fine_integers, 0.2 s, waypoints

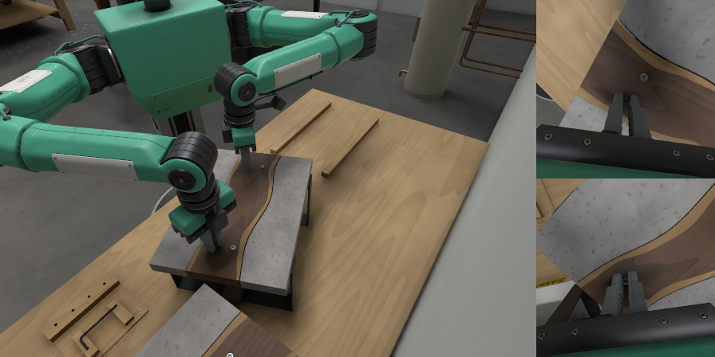R 674 -165 941, 0 -1 -100, -29 96 -1, 8. L 504 3 942, 0 0 -100, 93 -37 0, 9. Base. Camera 1068 -246 1471, -63 34 -69, 52 85 -5
67392,-16522,94072,4614,-31041,120,829,50433,312,94226,25977,17612,-9,855,0,0,0

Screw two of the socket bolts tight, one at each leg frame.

67472,-16595,94080,-3185,-31304,53,0,50455,321,94244,29498,10743,-35,0,2,-7,1
